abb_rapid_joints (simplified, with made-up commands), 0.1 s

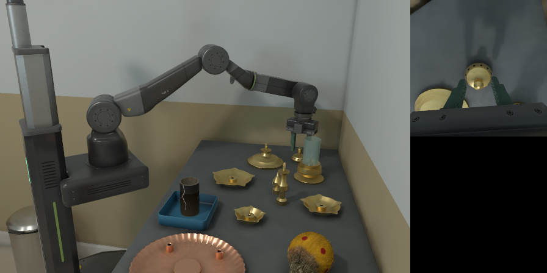R joints 18 72 31 0 77 -43, 739 -292 50, 0 0 -100, 43 -90 0, 46. Torso joints 422. Base. Camera -253 -1252 561, 48 82 -33, 86 -50 0
MoveAbsJ [18.2,71.9,30.7,0.0,77.3,-43.4], v10, fine, tool0;
g_MoveTo 45.6;
Set_torso [421.9];
Set_base [0.0,0.0,0.0];

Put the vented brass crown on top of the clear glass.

MoveAbsJ [18.2,72.2,30.7,0.1,77.2,-43.5], v40, fine, tool0;
g_MoveTo 5.6;
